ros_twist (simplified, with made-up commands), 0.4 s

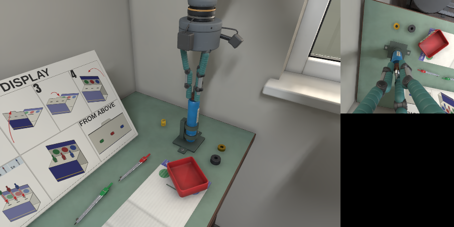R 554 -225 960, 0 -1 -100, -83 56 0, 15. Base. Camera 323 268 1258, 44 -70 -56, -84 -54 2

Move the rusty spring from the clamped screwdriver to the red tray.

twist: {linear: {x: 0.002, y: 0.001, z: 0.063}, angular: {x: 0.00, y: 0.00, z: -0.02}}
gripper: {position: 0.007}
cmd_vel: {linear: {x: 0.000, y: 0.000}, angular: {z: 0.000}}
